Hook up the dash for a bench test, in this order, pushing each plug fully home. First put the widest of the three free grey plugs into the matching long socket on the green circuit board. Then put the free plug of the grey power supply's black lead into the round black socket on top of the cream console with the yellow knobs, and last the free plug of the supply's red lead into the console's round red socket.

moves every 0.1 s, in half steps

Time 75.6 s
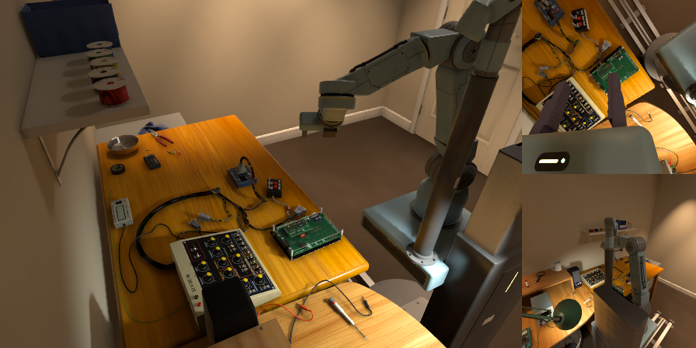C535 R542626475504583556600501492052e618562470

R474606530508546493500
R474608530506546495500
R476608534505546496500
R473606535505546496500
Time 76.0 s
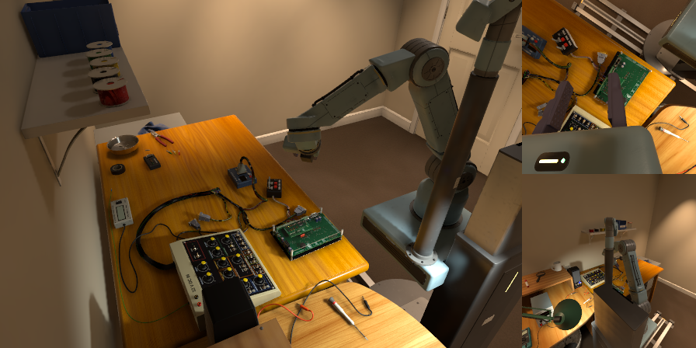C535 R537649482527579554591498458049e597571467

R474606533505544496500
R474606533507544498497
R474608533507544498500
R474608530504544498500
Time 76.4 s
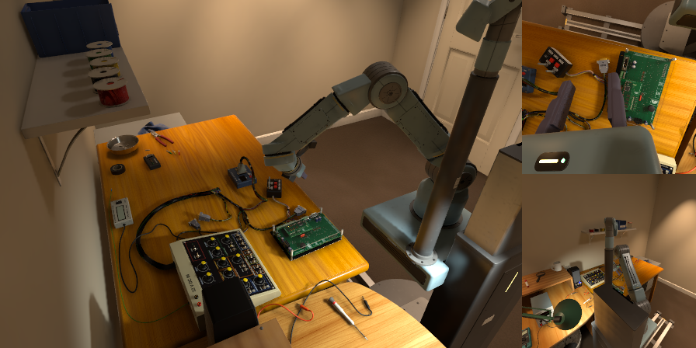C535 R531673489546576546571499430046e576585469

R477606530504540498500
R485598526504532498500
R493590519503522500500
R499578514502514501500e464550507
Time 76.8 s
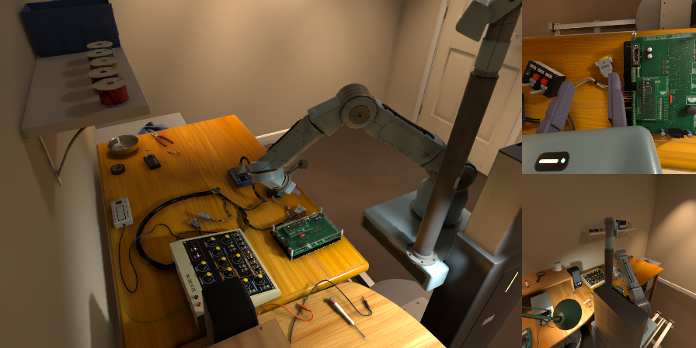C535 R528693494556574536554500416046e562601473

R504570511500508500500e472542504
R505556506500504500500
R506544505
R506528502
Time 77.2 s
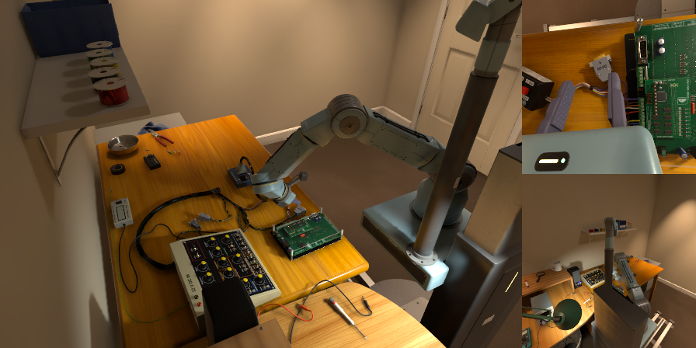C535 R529705495557574535552500414046e557609474

hold
R500502500
hold
R500500500
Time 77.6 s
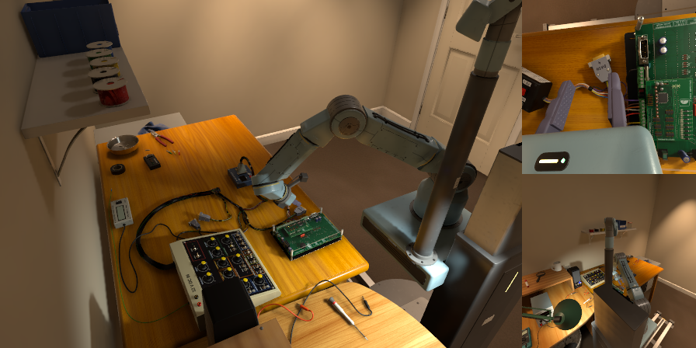C535 R529706495557574535552500414046e556610474

R502506501
R506516502499498502500
R510528503499496502497
R512534504498496503500
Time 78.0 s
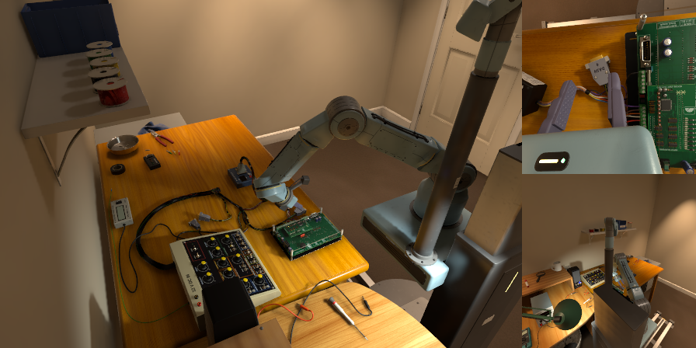C535 R531710496556575535553500415043e556610475

R511534506498496503500
R512532507498496503500
R509530505499496502500
R508528503
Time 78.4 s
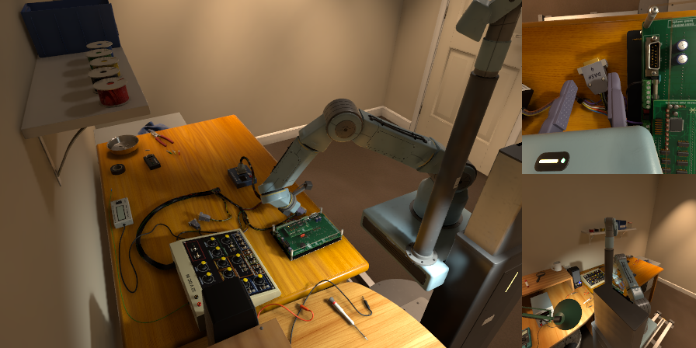C535 R533717497554576536556500417043e555613476

R506522502
R505518504
R502512504500500500460
R499506504500500500460
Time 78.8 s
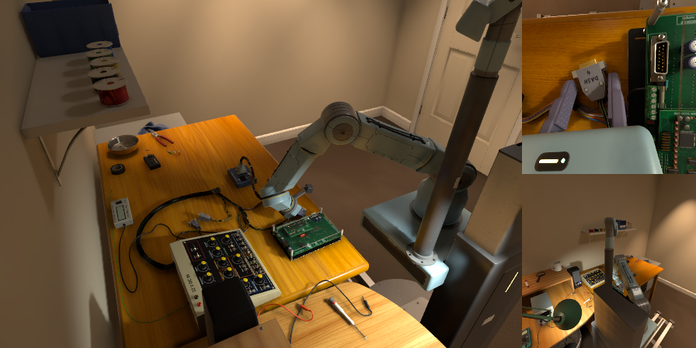C535 R534720498554576536556500417040e553615476

R498500503499500502460
R498500503500500500466
R498500503
hold
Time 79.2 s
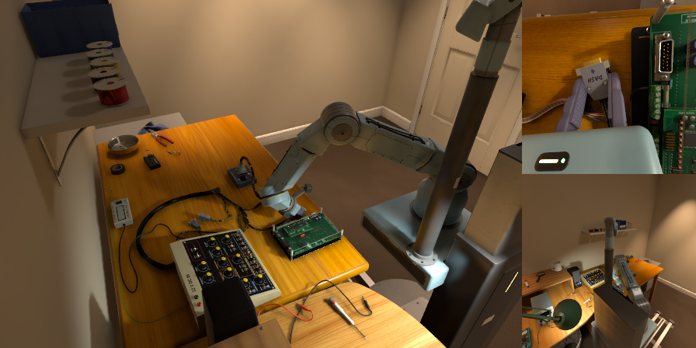C535 R533720498554576536556500417028e553616476

hold
hold
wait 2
R501480498493494502500
R502460497485488503500
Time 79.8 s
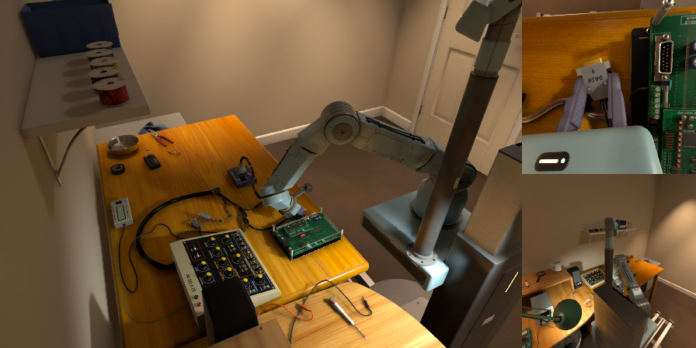C535 R533719498553577535557498418028e554614477

R506454495476484504500
R508460493472480504500
R509468492472480504500
R510476490472480504500
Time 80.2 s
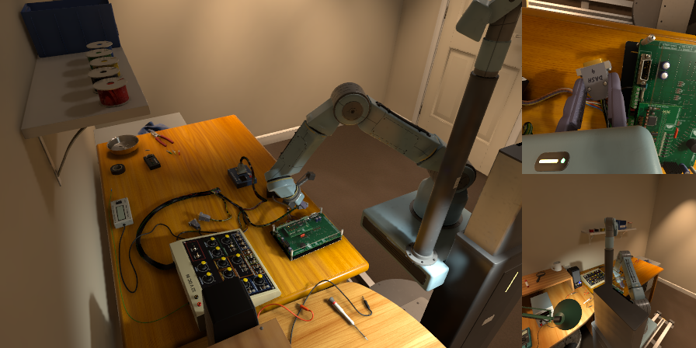C535 R535710497546585527568486428028e561603483

R510480490471478505500
R510480490471478505500
R510480490472480504500
R510482490470480502500
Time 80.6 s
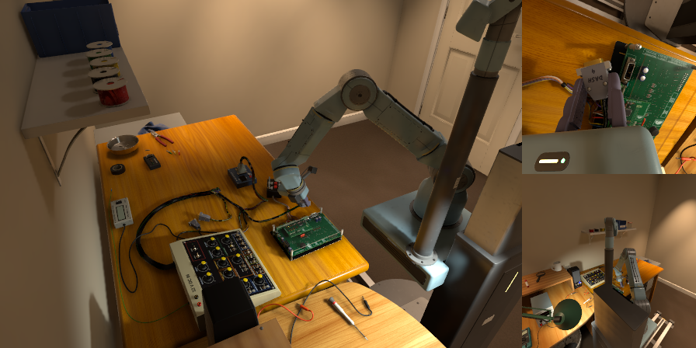C535 R537706495540591515579475445028e567596491

R511482493469480504500
R511484493471480505500
R511484493471478505500
R511488493469478504500
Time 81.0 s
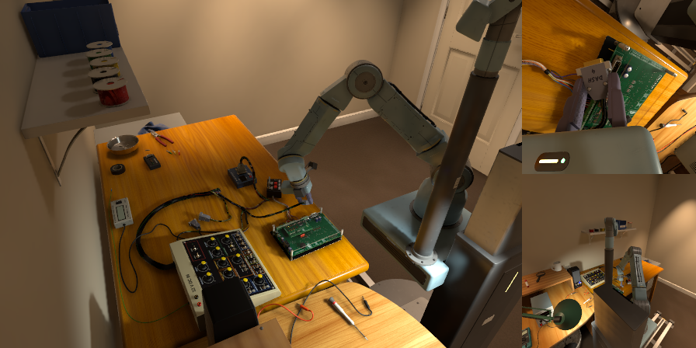C535 R539702493535594501588467465028e572592500

R509490492469480504500
R511492493471480505500
R511494493471478505500
R511494493471478505500
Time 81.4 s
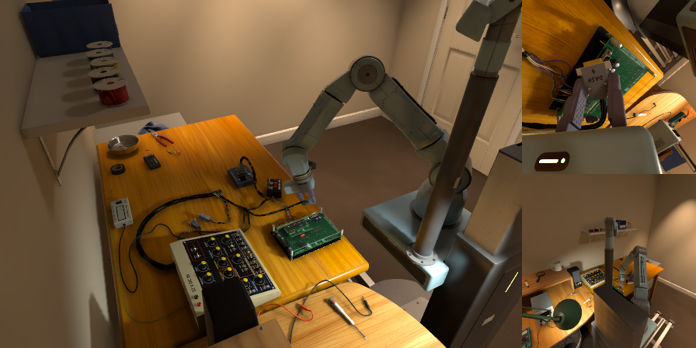C535 R541701492533593486593465487028e577591510

R511494493469478504500
R509494495469478504500
R509496495470480502500
R509496495472480504500
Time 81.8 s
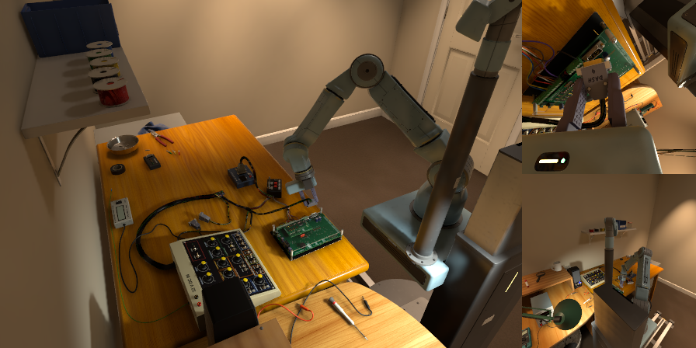C535 R543700490534589471594467510028e580594520

R509498495471480505500e509518537
R509500495472480504500e505520536
R506502495475482503500
R507504498478484503500
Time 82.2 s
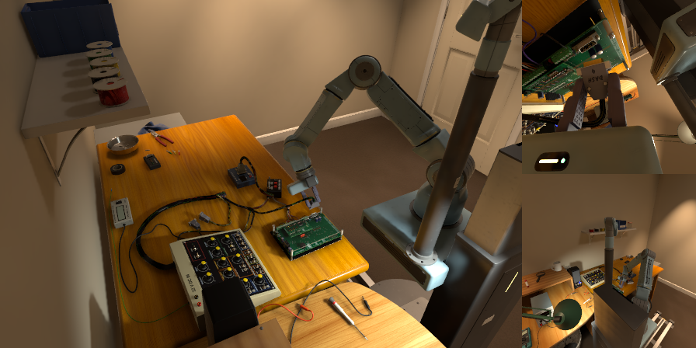C535 R545699489537583459592474529027e581599528

R505508496480486503500
R506508495483488502500
R505506496488490503500
R504504498490492503500
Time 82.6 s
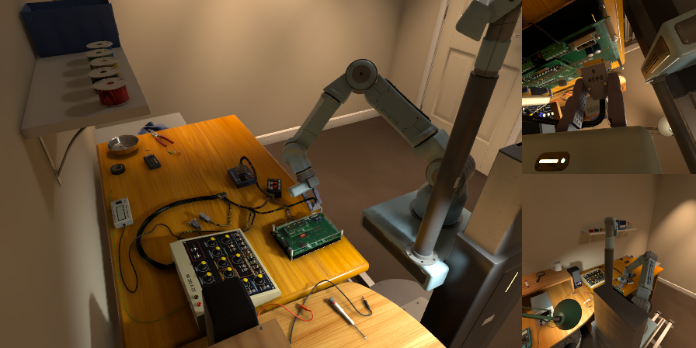C535 R546701489539578452589480541027e581604533

R501502498493494502500
R500500500497498500500
R500500500
hold
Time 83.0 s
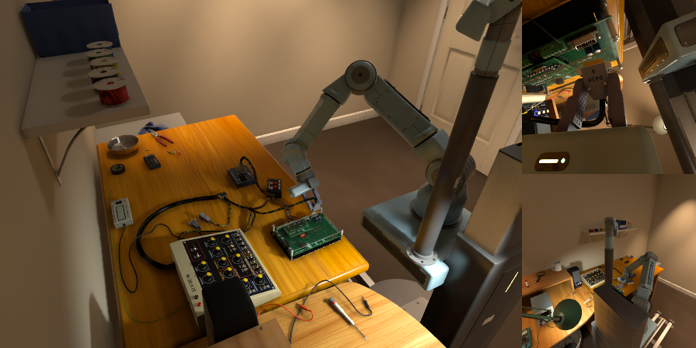C535 R546701488540577451588482543027e581605534

hold
R502504501
R500508503
R499508504497498500500
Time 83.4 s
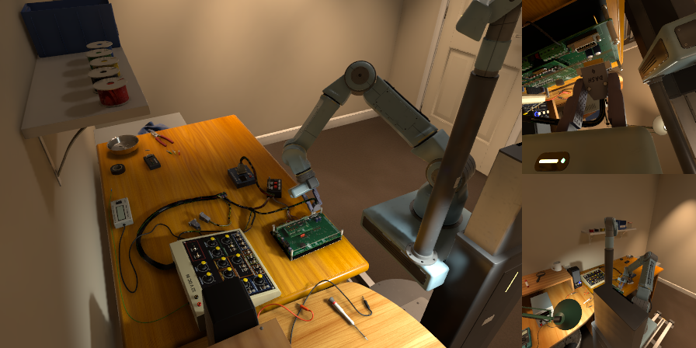C535 R547702489540577451588482543027e580605534

R499508504
R499508504
R499510502499498502500
R499510502
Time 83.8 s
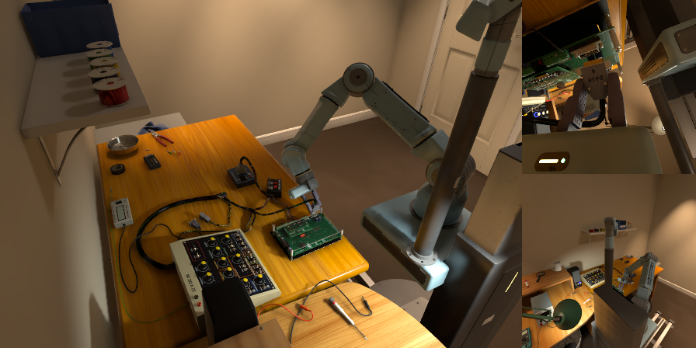C535 R546704489540577450588483545027e580607536

R500508500
R502508501
R503508500
R501506498
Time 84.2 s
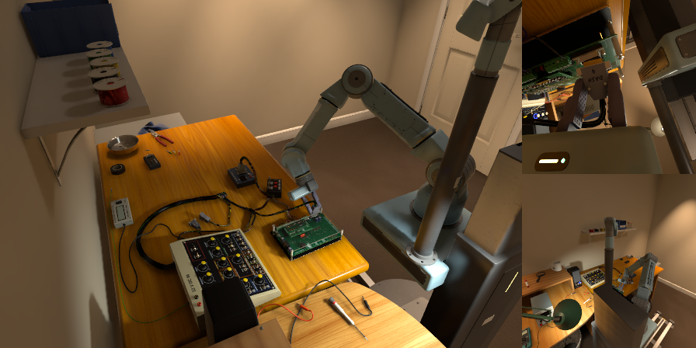C535 R546706490541577450588483545027e579609536

hold
R500502497498500499500
R500502497497500498500
R501500498492502494500
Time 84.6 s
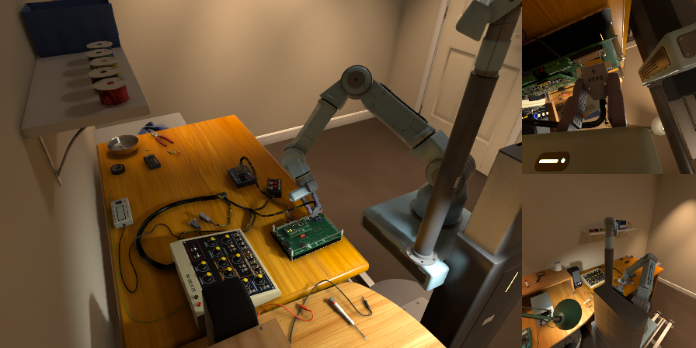C535 R546706489541576449588483545027e579610536

R500500500486502489500
R497500500481502488500
R496500499480502490500
R496502499485502496500
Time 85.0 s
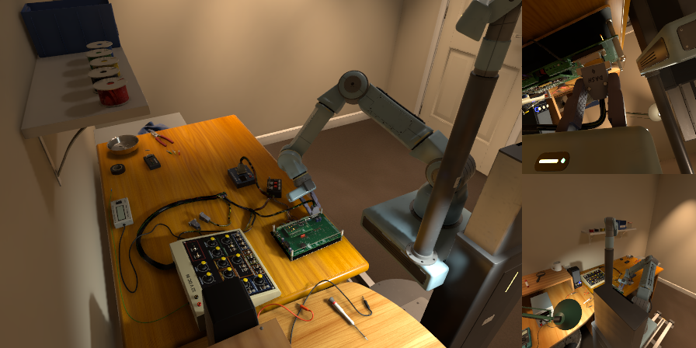C535 R546706489545566440587481545027e578616541

R498502499489500501500
R498502499492500507500
R500504500493500512500
R503506500493500515500
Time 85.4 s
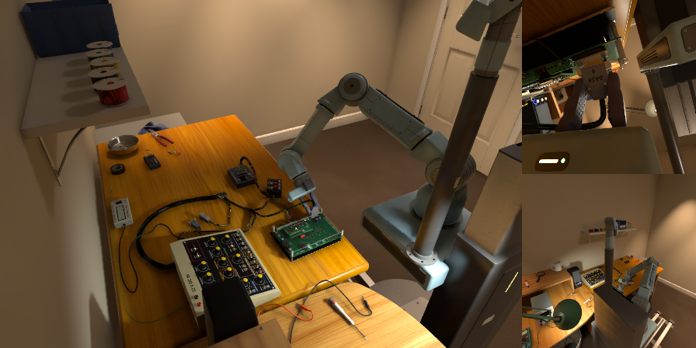C535 R545707489542564436588488546027e580619544

R504506501493500515500
R502508501495500509500
R502510501
hold
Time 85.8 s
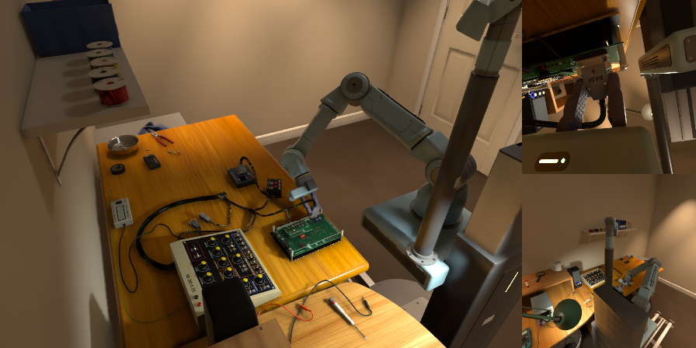C535 R546708490538564433589496546027e582620547

hold
R500500500
hold
hold
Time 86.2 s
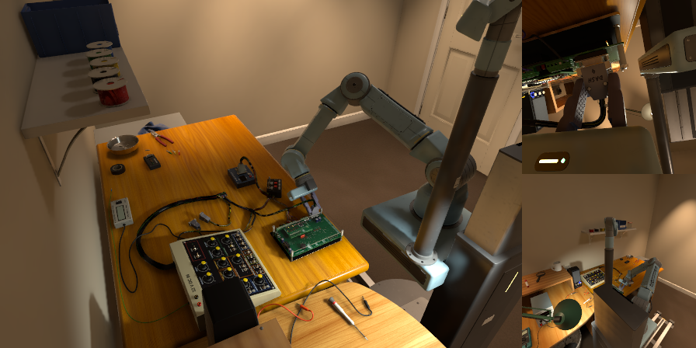C535 R546708490538564433589496546027e582620547

R500502500500500500500
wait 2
R501504498
R501508498
R501512498
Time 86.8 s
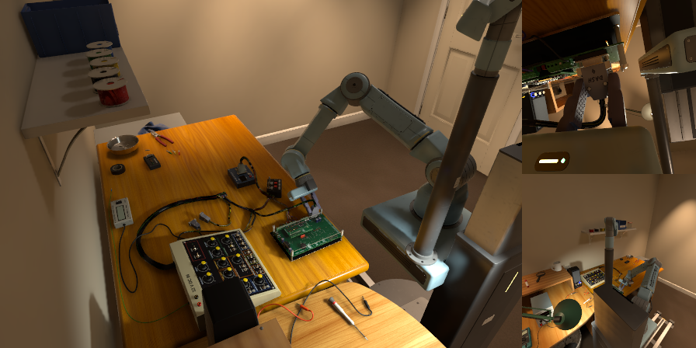C535 R546708490538564433589496546027e582620547

R500516500
R501520498
R501524498
R501528498
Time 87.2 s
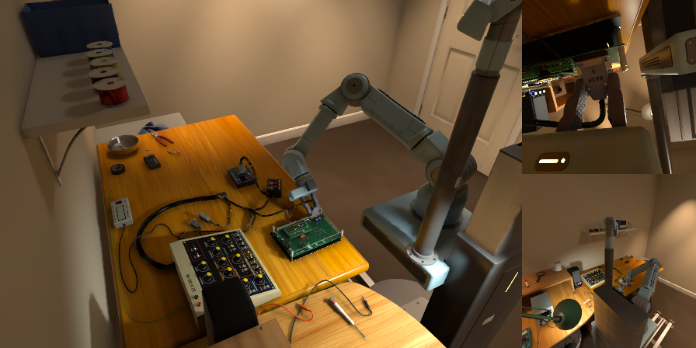C535 R546708490537563432589497546027e582621548

R500500500500500500500
R500500500504498498500
hold
hold
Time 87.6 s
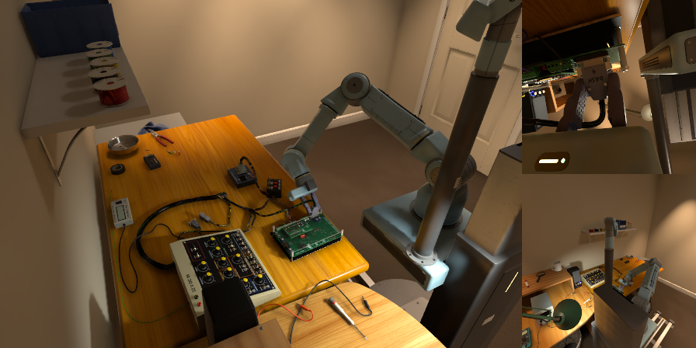C535 R546708490537564433589497546027e582620547

R501502498500500497500
hold
R501502498502500497515
hold
R501500498
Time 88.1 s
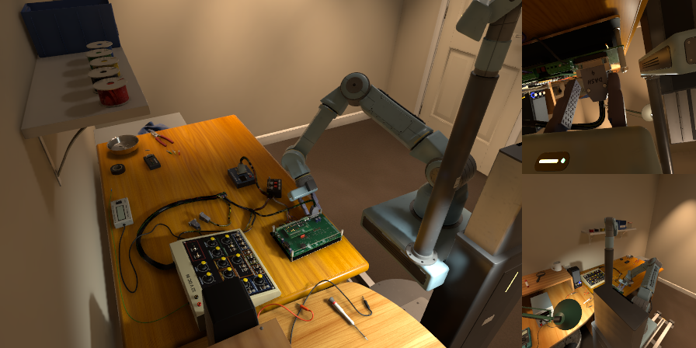C535 R546708490537564433589496546043e582620547

R503498500
hold
R503498502
R501496506
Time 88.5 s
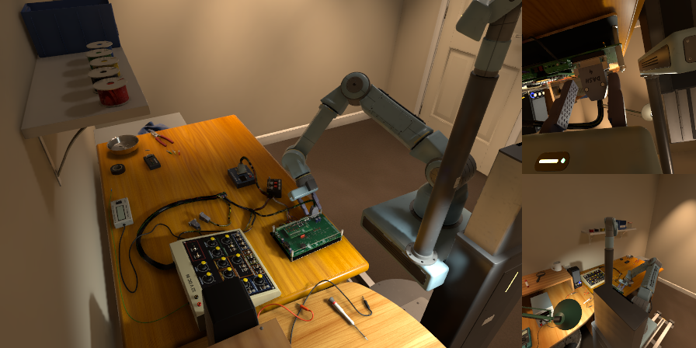C535 R547708490538564433589496546042e582620547

R493482519
R485466536
R481448541506500502500
R483438532515500504500
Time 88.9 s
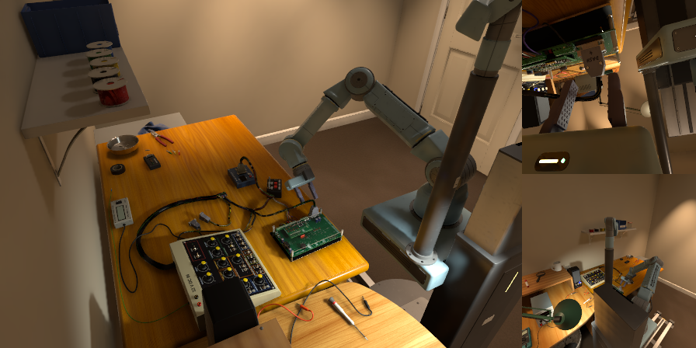C535 R543699497537567435589495545042e585615547

R494442498524500508500
R504450468531502512500
R514458450535502514500
R516462447536502513497
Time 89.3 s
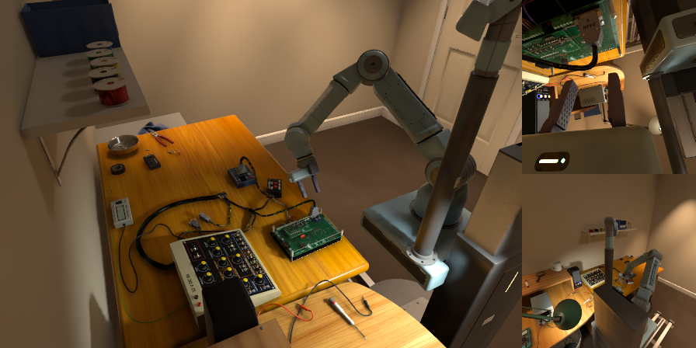C535 R545689490530583453590493543042e589597535

R519472436536504513500
R521486427535504514496
R524500420535502514500
R526508414533502513497
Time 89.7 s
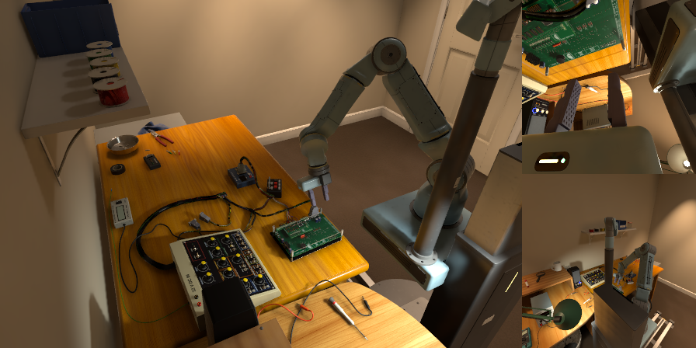C535 R549687474520595475592491539036e591582515

R528510411533502513500
R526510414533502513500e492472393
R526510414534504511500e488486407
R527510412534504511495e483496414
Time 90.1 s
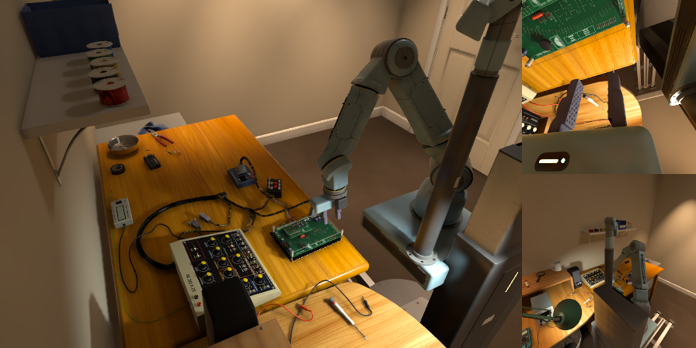C535 R555689455511599500593490534033e589576492

R526508414533504513500e478506420
R526508414533502513500e472514422
R525508416533502513500e469520416
R524508417530504513495e478522404
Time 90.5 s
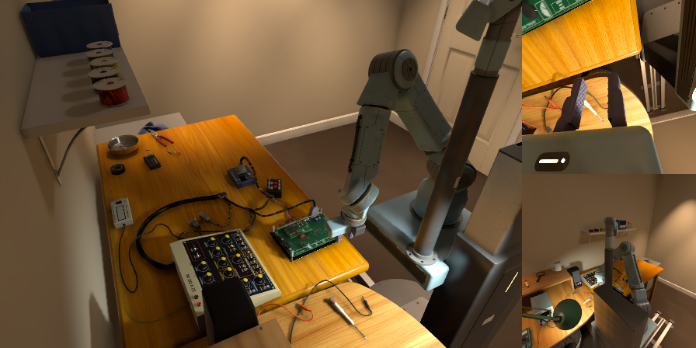C535 R561691437502597524595491530028e583578475

R524508417530504513500e485524392
R526508417533502513500e488530387
R518504443524502508500e484530432
R508502476e475526490
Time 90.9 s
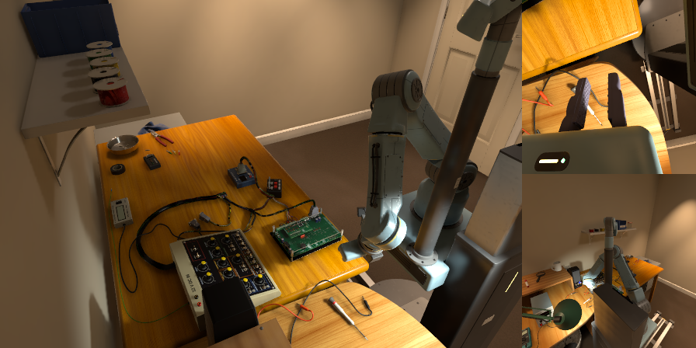C535 R566692422496591542596492527025e580584455

Re465524526
Re463524535
Re463528535
Re463530535
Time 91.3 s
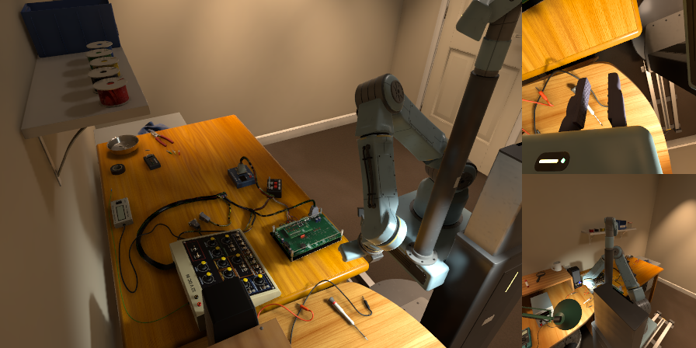C535 R566692422496591542596492527025e573590461

Re463534532
Re464536530
Re464538530
R500500500e465540529
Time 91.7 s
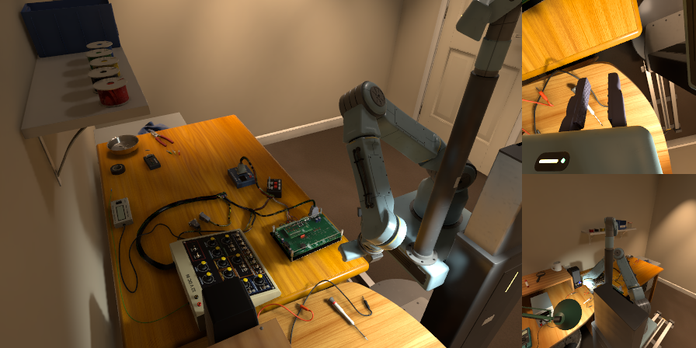C535 R566692422496591542596492527025e565598467

Re465544529
Re465548526
R501502488503500502497e470544502
R513510457517502508500e488532430
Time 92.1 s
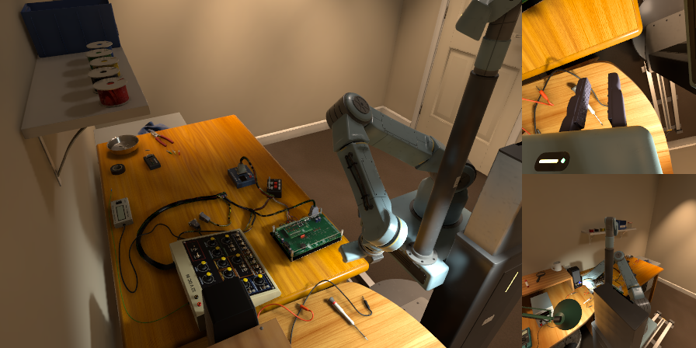C535 R566692421495590543596493526022e558607471

R523524432530502510500e506528368
R525542426534502511500e515540350
R522556439533502513500e518552359
R517558452529502512500e522556380
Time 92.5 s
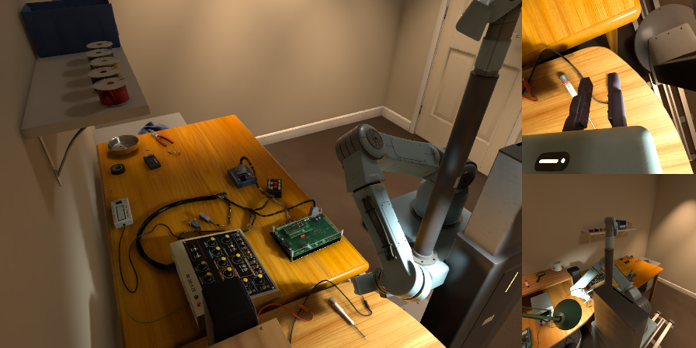C535 R571702406489576564597495523022e560616443

R515554458527502511500e524554397
R511548466521502509500
R509540472518500506500
R508534476516500505500
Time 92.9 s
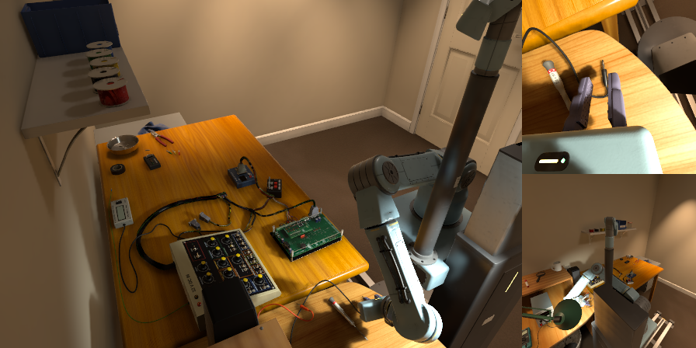C535 R573711399486564575598497521022e565626424

R506524482511500506500
R503510492
R501502498500500500500
R500500500
hold
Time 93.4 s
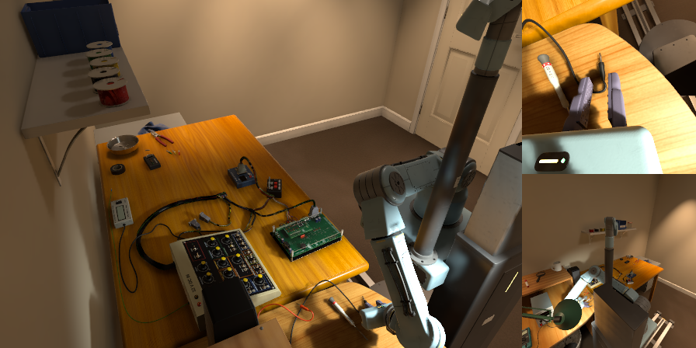C535 R574714397485561577598498521022e567630419

hold
R499504504
R497506508
R495508509
R497506508
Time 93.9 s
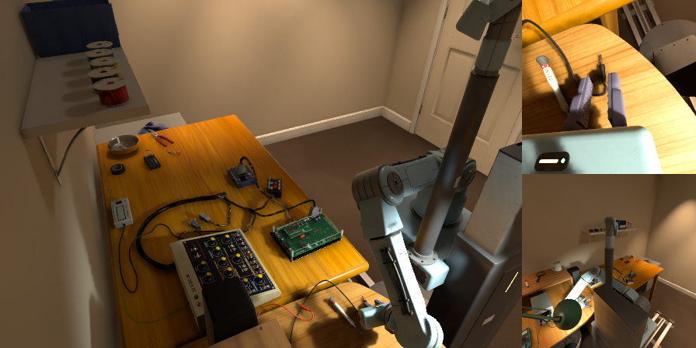C535 R573715399485561577598498521022e566630419

R497506508
R495506506500502503500
R495508509
R497506508500500500497
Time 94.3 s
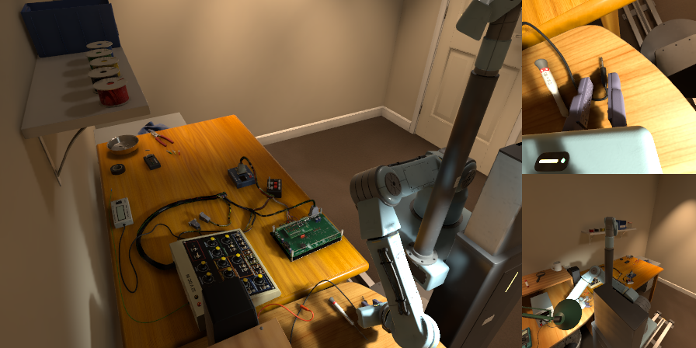C535 R572716400485561578598499520022e565631420

R495506509
R495506506
R497508508499500502500
R497508508
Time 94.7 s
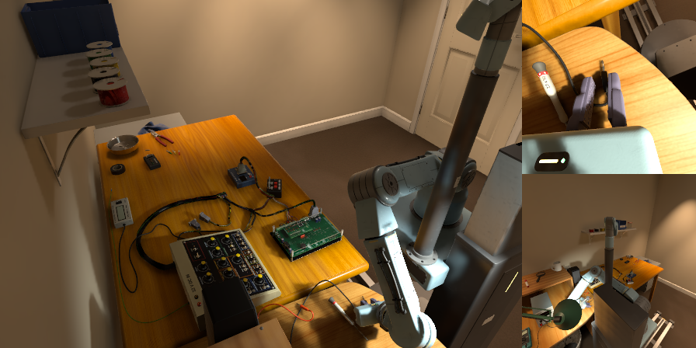C535 R571718402484561577598499520019e564632421

R498508506
R498510503
R499510502
R500510500
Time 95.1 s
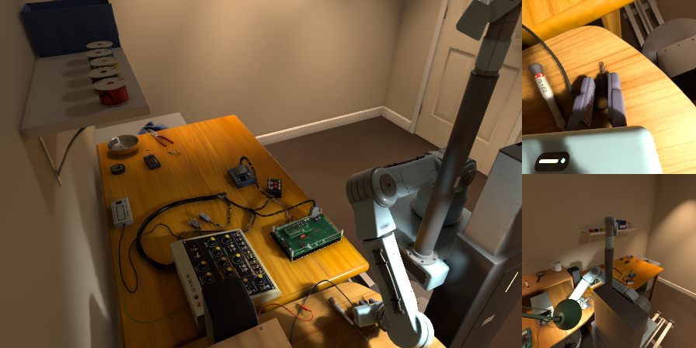C535 R571720403484561577598500520019e564633422

R501512498e494518501
R500512500e494518501
R500500500e502498497
Re504492498
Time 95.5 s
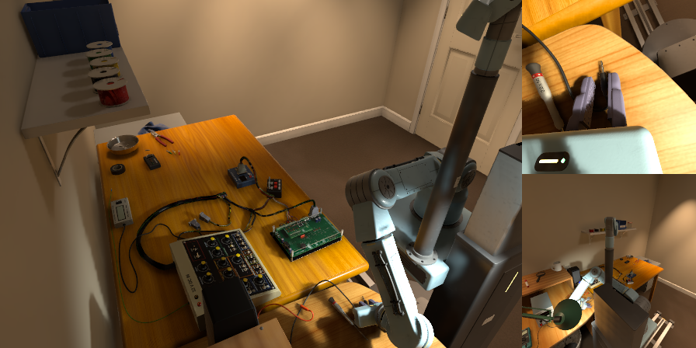C535 R571720403484561578598500520019e564634421

hold
hold
hold
hold
R498500499500500500481
